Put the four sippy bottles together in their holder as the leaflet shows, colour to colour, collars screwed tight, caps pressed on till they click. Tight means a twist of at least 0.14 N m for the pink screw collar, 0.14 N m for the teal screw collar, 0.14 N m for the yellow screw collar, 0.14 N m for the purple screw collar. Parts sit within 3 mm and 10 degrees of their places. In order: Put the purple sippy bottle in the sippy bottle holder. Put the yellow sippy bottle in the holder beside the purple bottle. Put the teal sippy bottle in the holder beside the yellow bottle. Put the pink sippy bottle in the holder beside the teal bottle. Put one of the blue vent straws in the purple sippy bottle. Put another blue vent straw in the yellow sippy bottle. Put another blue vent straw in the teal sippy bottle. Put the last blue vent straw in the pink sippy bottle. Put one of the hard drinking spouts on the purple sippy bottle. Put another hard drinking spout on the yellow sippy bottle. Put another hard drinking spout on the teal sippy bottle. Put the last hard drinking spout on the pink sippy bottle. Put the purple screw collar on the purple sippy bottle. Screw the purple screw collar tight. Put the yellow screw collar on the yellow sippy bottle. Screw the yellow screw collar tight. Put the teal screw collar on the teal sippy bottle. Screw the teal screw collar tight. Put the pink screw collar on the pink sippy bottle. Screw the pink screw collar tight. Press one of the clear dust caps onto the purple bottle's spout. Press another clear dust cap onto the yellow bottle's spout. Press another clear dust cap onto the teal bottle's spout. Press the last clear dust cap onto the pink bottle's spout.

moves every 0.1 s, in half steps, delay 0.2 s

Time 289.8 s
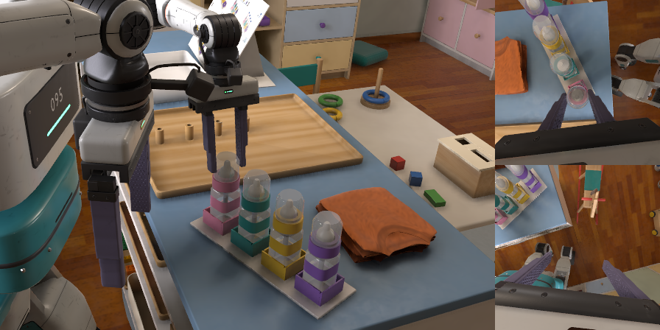C531 R472610387500600500494500400128e422540332 L500651500508599485410500456052e455593573

L499498501
L500486500
L500476500
L500482500
L500494500
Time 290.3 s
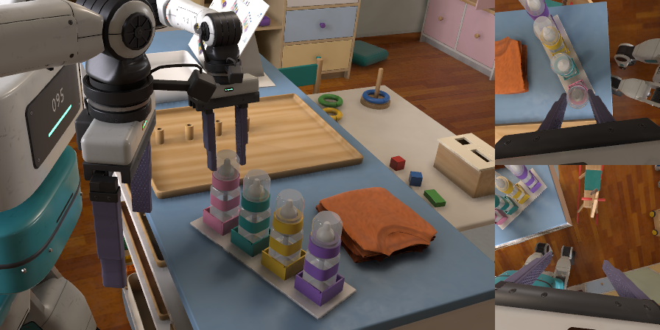C531 R473610387500600500494500400128e422540332 L500649500507599485410500456052e455593573

hold
hold
L500508500
L500516500
L500516500
L500510500500500500512
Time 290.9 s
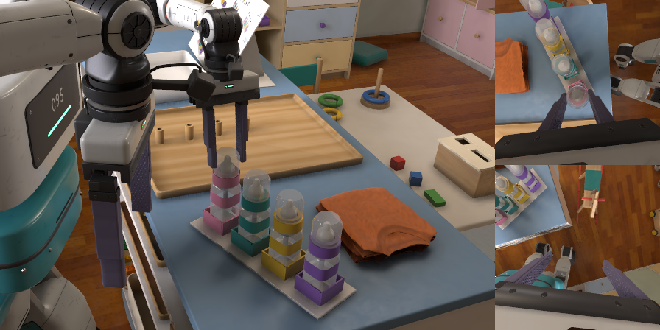C531 R473610387500600500494500400128e422540332 L500649500507599485410500456052e455593573

L500504500
hold
hold
hold
hold
